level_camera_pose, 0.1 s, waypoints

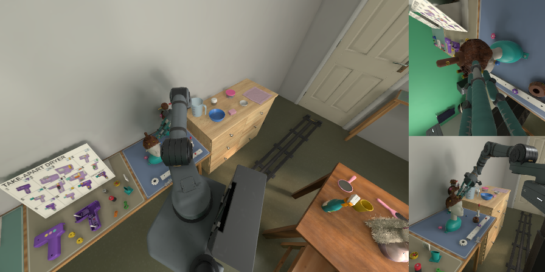R -315 741 579, -64 57 -52, -14 58 81, 26. Base. Camera 979, 0 79 61, 100 0 0
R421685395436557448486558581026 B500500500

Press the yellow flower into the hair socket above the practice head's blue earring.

R421685394436558449487558581000
